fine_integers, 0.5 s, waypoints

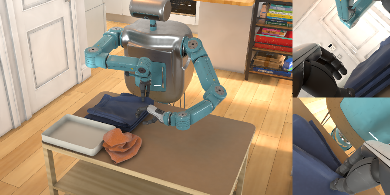R 330 44 863, 27 4 -96, -95 -13 -27, 1, tips 15 36 126, 20 51 126, 4 53 126. L 539 133 875, 0 -75 -67, 0 67 -75, 30, tips 15 -24 124, 21 -69 125, 4 -69 126. Base. Camera 1949 810 1829, -80 -37 -47, -42 91 0
32978,4416,86327,-22025,19213,-2639,138,1489,3550,12583,2034,5110,12581,419,5266,12617,53903,13274,87470,8,28676,-12832,2992,1511,-2431,12437,2114,-6910,12507,392,-6937,12559,0,0,0

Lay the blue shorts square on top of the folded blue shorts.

33160,4287,86189,-22025,19199,-2628,0,1625,5490,11956,2036,4091,12205,462,4696,12330,53900,13285,87467,7,28675,-12833,2997,1532,-2380,12413,2117,-6902,12509,395,-6929,12562,0,3,0
